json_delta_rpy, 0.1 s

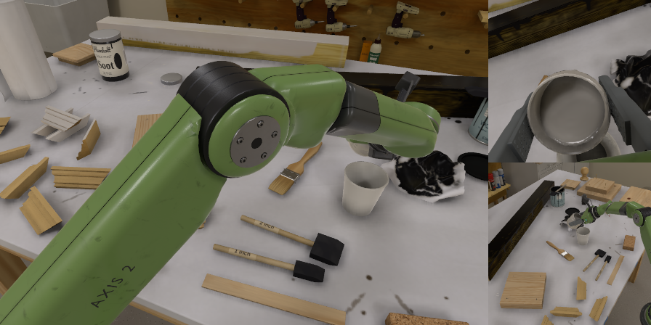R 597 -267 143, 82 16 -56, 19 -98 0, 70. Camera 11 -240 504, 72 29 -64, 37 -93 0

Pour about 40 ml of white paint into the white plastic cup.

{"arm": {"position": {"x": 0.1, "y": 0.0, "z": -0.4}, "grip": 0.58}}
